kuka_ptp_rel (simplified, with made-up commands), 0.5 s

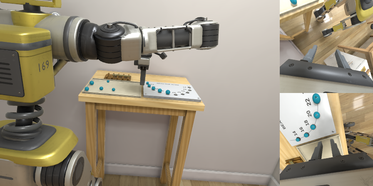R joints 112 69 -116 120 -86 82 -43, 373 -294 59, 0 -1 -100, -100 -4 0, 27. L joints 94 40 -92 92 -61 102 -69, 386 161 105, -46 -11 -88, -75 58 32, 60. Torso joints 371. Base. Camera -505 -369 358, 92 9 -38, 13 -99 9

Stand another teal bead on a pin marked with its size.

R: PTP_REL {A1 -3.94, A2 -18.06, A3 2.64, A4 4.75, A5 0.16, A6 -5.50, A7 22.03}
L: PTP_REL {A1 0.02, A2 -0.05, A3 0.00, A4 -0.02, A5 0.01, A6 0.01, A7 0.03}
